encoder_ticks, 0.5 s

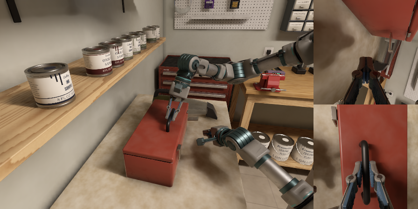R joints 50 30 -45 95 -121 86 -41, 561 -116 178, 26 35 -90, 96 -11 24, 13. L joints 12 4 -47 100 -149 47 -111, 405 -171 69, 37 -79 -50, 21 -45 87, 0. Torso joints 530. Camera 510 508 570, 15 -87 -48, -99 -16 -2
2621,2391,1531,3133,675,3022,1587,13,2186,2092,1514,3184,349,2588,785,0,530

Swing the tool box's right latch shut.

2617,2388,1522,3125,675,3026,1584,0,2261,1996,1503,3046,350,2571,772,0,529
